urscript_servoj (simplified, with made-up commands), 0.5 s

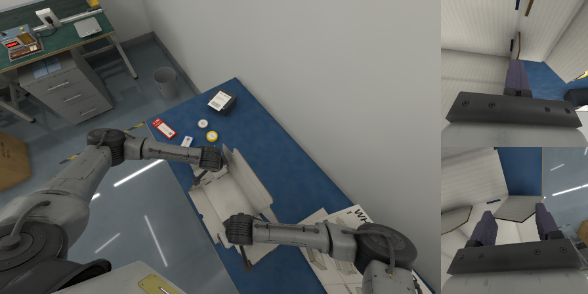R joints 59 17 -117 118 52 -69 52, 215 -6 85, -15 8 -99, -85 50 17, 65. L joints 41 40 -79 107 41 -71 37, 422 151 82, 18 -11 -98, 52 85 0, 0. Torso joints 492. Base. Camera 213 31 819, 37 21 -90, 48 -88 0
right: servoj([1.0369, 0.2950, -2.0397, 2.0657, 0.9140, -1.2088, 0.9145])
right: rq_move(80)
left: servoj([0.7227, 0.6994, -1.3800, 1.8762, 0.7168, -1.2362, 0.6535])
left: rq_move(255)
set_torso([0.492])
set_base([0.000, 0.000, 0.0000])

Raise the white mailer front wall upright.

right: servoj([1.1092, 0.3289, -2.0666, 2.0608, 0.8665, -1.2597, 0.9126])
right: rq_move(93)
left: servoj([0.7154, 0.6874, -1.3836, 1.8535, 0.7060, -1.2192, 0.6510])
set_base([0.000, 0.000, -0.0001])
